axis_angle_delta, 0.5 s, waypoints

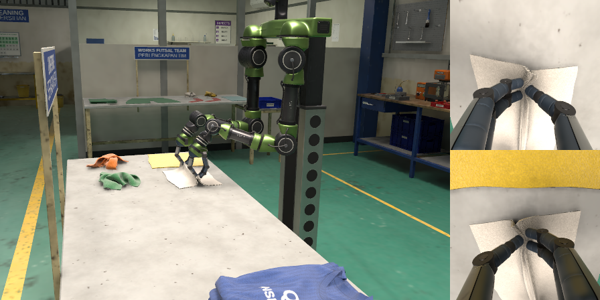R 475 -157 852, 0 0 -100, -100 3 0, 1, tips 0 -10 145, 12 9 146, -12 8 146. L 469 77 851, 1 0 -100, 100 3 1, 1, tips 0 8 145, 12 -10 146, -12 -10 146. Base. Camera 996 1951 1441, -32 -92 -23, -94 33 1

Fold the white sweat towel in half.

right position: -1.2 -0.1 7.4; rotation: -0.16 0.99 -0.06 0.1; gripper: 0.0; thumb: 0.0 2.5 -1.5; index: 0.0 -2.1 -1.0; middle: 0.0 -1.9 -0.9
left position: -0.8 0.0 7.4; rotation: -0.12 -0.08 -0.99 0.5; gripper: 0.0; thumb: 0.0 -2.6 -1.5; index: 0.0 1.8 -0.8; middle: 0.0 1.9 -0.9
base: 0.0 0.0 0.0
